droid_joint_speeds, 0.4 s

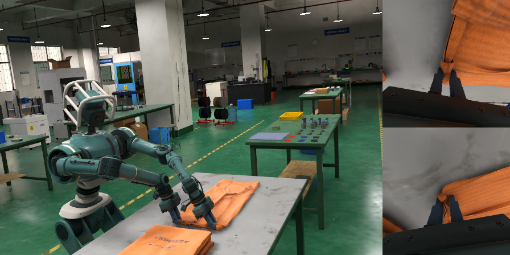R joints 94 11 -118 94 -105 54 -88, 473 15 816, 27 13 -96, 1 99 13, 15. L joints 83 -9 -114 35 79 -60 53, 662 10 817, 43 13 -89, -2 99 13, 15. Torso joints 361. Base. Camera 1292 -1323 1512, -46 87 -16, 89 45 -9

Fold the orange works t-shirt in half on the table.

[-0.01, -0.03, 0.01, -0.02, -0.01, -0.01, 0.02, 0.93, 0.02, 0.07, 0.00, 0.09, -0.01, 0.00, 0.02, 0.93, 0.000, 0.000, 0.000, 0.000]
